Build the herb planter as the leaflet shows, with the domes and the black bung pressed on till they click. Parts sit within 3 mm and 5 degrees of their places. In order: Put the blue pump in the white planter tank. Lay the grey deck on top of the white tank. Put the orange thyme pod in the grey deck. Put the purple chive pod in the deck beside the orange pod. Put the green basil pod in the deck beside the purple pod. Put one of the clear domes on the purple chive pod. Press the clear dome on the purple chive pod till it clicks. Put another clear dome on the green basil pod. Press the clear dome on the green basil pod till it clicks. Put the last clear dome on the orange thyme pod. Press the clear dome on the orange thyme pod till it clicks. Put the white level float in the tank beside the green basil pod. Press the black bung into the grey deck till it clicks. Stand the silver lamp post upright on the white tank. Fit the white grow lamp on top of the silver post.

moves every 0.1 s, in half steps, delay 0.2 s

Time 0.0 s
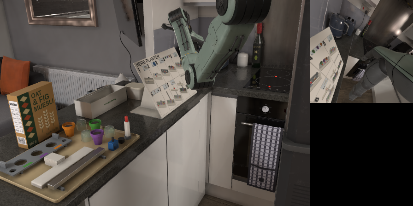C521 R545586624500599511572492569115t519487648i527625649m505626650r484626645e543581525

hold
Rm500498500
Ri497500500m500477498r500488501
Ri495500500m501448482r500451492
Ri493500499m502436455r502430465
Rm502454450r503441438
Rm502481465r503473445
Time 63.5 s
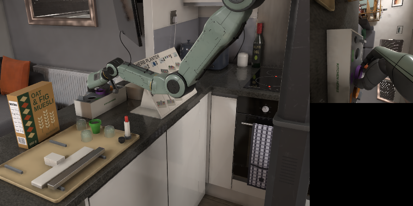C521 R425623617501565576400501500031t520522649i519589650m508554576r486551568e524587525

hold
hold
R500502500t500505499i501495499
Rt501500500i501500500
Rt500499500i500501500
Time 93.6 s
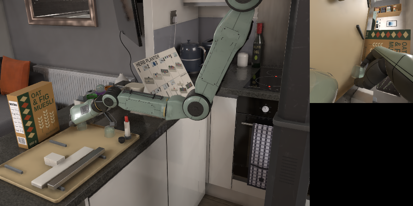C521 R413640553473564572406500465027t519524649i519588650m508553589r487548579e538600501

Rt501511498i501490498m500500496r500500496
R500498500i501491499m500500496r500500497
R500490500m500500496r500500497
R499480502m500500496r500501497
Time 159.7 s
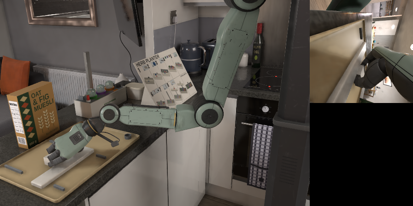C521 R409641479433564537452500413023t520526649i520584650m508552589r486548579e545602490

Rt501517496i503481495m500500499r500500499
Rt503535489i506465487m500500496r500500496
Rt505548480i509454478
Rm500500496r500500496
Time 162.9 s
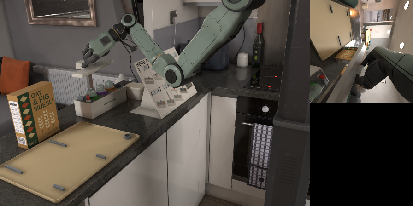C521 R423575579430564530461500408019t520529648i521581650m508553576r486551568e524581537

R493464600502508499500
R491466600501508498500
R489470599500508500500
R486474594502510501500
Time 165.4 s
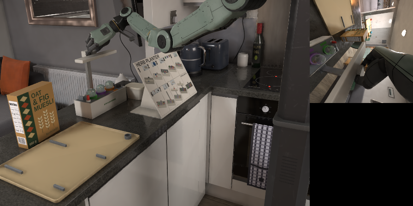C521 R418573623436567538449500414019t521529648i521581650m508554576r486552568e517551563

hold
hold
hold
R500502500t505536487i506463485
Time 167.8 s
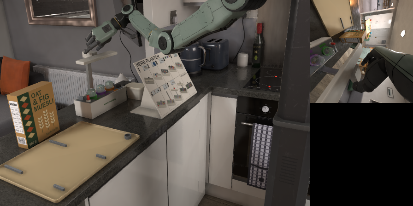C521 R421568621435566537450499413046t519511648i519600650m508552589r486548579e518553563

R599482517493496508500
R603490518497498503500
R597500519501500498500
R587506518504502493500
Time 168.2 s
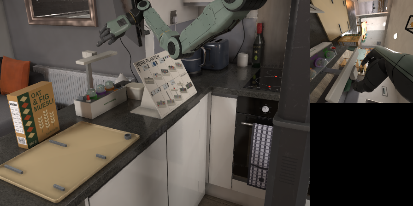C521 R439562623430563533452493413046t519511648i519600650m508552589r486548579e528559565

R570506517503502490500
R556504517503502490500
R540504514
R523502507501500496500
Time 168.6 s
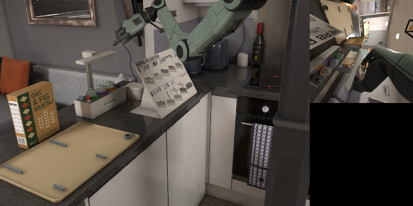C521 R457562627433565536450497413046t519511648i519600650m508552589r486548579e537564566

R511500503
hold
hold
hold
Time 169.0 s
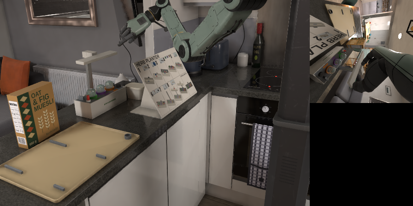C521 R462563629435566537450499413046t519511648i519600650m508552589r486548579e540564567

hold
hold
hold
hold
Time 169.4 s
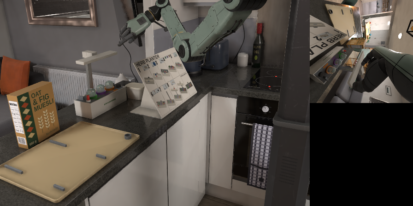C521 R462563629435567537450499413046t519511648i519600650m508552589r486548579e540564567

hold
hold
hold
hold
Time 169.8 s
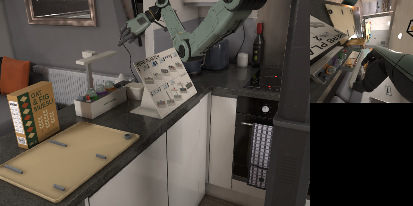C521 R462563629435567537450499413046t519511648i519600650m508552589r486548579e540564567

done
